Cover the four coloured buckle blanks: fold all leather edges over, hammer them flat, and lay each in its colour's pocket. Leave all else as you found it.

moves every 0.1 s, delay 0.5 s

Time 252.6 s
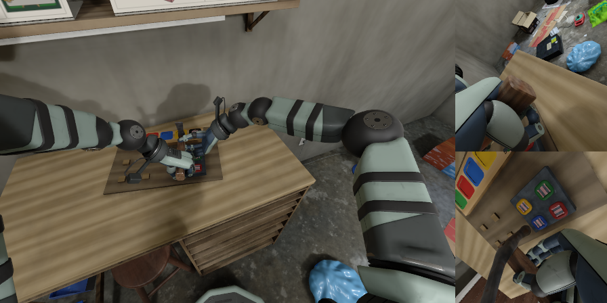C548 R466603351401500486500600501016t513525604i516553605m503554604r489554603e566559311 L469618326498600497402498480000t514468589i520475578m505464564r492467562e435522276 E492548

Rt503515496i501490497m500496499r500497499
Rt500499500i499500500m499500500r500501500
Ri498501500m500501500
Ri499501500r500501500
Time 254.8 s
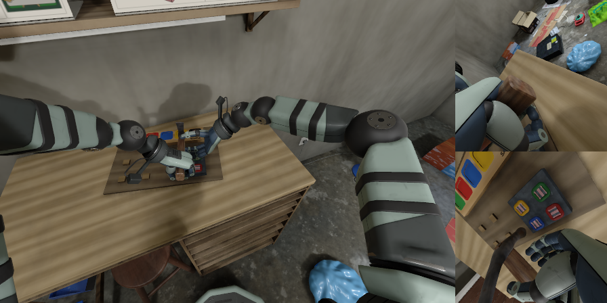C548 R473603352401500486500600500044t513511604i517567605m504567605r489568602e571559310 L469618326498600497402498480000t513475591i519470583m505465564r492467562e436522276 E492548

R522484509507483498500
R521484508506485498500
R515488505504490499500
R507494501502495499500
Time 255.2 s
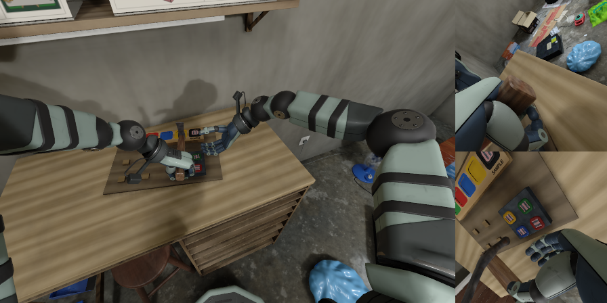C548 R485600355403503476502600504044t513511604i517567605m504567605r489568602e574555308 L469618326498600497402498480000t513475591i519470583m505465564r492467562e435522276 E492548

hold
hold
hold
hold
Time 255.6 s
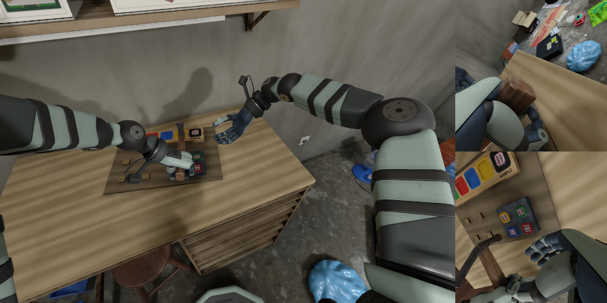C548 R495594358411509456503599514044t513511604i517567605m504567605r489568602e568550308 L469618326498600496402498480000t513475591i519470583m505465564r492467562e435522276 E492548

hold
R499500498
hold
hold
hold
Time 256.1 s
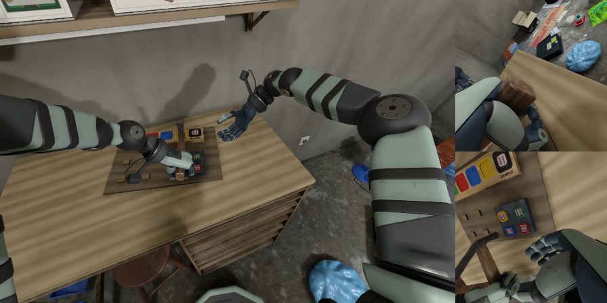C548 R496594358412510453503599515044t513511604i517567605m504567605r489568602e568550308 L469618326498600497402498480000t513475591i519470583m505465564r492467562e435522276 E492548

L493497502505500497500
L485496505509500495500
L481496506511500493500
L483505506511501493500t501500499
L489549504
L497596502503500499500i498491507
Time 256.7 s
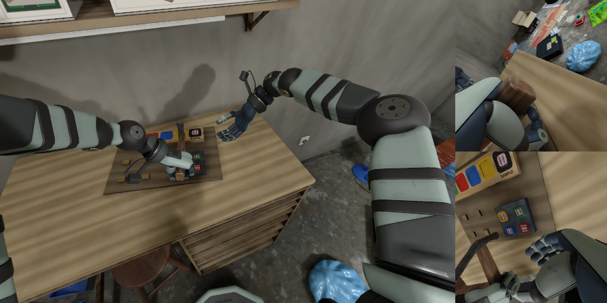C548 R496594358412510453503599515044t513511604i517567605m504567605r489568602e567550308 L468618327500600499402500480000t513475591i519470583m505465564r492467562e434522275 E492548

L500585499i498491507
L500493499t502499498i499495505
L500410497t502497498i500498502
L498405496t502489495i502510492
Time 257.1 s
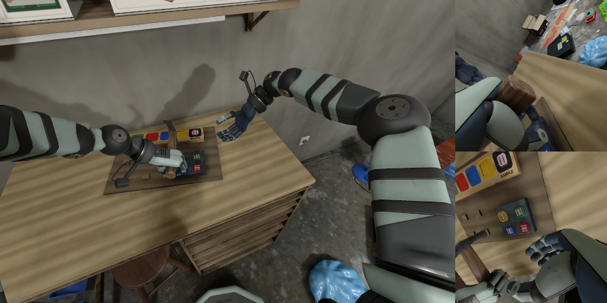C548 R496594359412510454503599515044t513511604i517567605m504567605r489568602e568550309 L462625331509599511402511481000t513476591i519469584m505465564r492468562e426528280 E492548

L492452499t502482491i503515486m500500497
L490522505t502483491i504515486
R498503503 L494582507t501488494i503512489
L498606503t501493497i502509493
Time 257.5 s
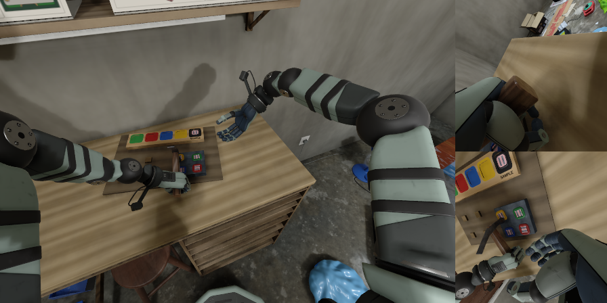C549 R496594358412510453503599515044t513511604i517567605m504567605r489568602e568550307 L462628329509599512402511481000t514475589i518463589m505465564r492468562e427530279 E492548

L500532499t500499499i501504496
L501435496t500503500i501501498
R502495493501500501500 L505395494t499505500i500499499
L514430497t500502500i501501498
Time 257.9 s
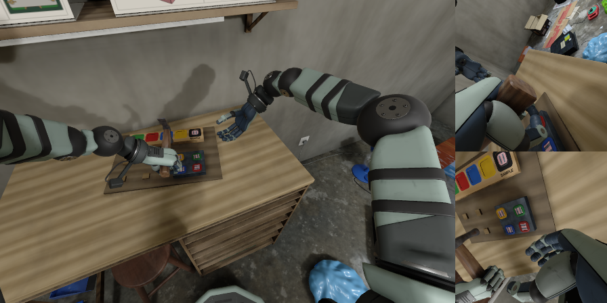C548 R496594359412510453503599515044t513511604i517567605m504567605r489568602e567550309 L459632332509599511402511481000t515471589i517464590m505465564r492468561e424534283 E492548

L518492503t500499500m500500497
L511561507t501489496i502508494
R499503503 L503606505t502482491i503512488
L499569499t502485492i503512489
